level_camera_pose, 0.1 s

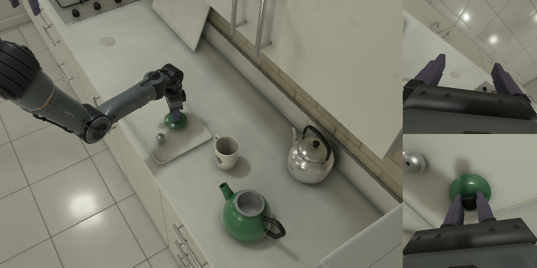R -109 1170 1022, 0 100 0, -31 0 95, 28. L -652 854 1277, 0 100 0, -88 0 47, 94. Base. Camera 1215, 0 78 62, 100 0 0
R473793506500600500469500595028 L337714569500600500412500547094 B500500500

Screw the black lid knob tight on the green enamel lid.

R472794505500600500520500598017
